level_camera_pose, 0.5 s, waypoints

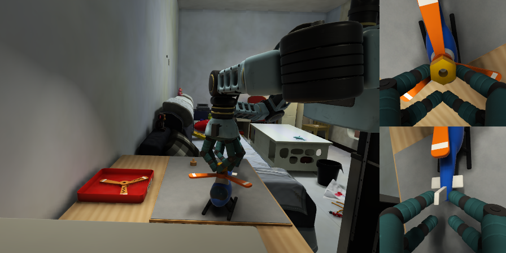R 150 261 770, 6 79 -62, -91 30 29, 13, tips 19 -15 131, 19 15 131, -19 15 131, -19 -15 131. L 88 217 602, 0 100 -1, 85 -1 -53, 26, tips 18 21 131, 19 -21 131, -19 -6 126, -19 6 126. Base. Camera 1114, 1 18 98, 100 -3 0
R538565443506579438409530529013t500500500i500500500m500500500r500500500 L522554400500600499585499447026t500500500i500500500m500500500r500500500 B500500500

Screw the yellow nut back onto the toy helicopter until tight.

R538565443506579438409530530013t500501500i500500501r500501500 L521554402500600499553499415011t501488496i501522491m500505498r500495498
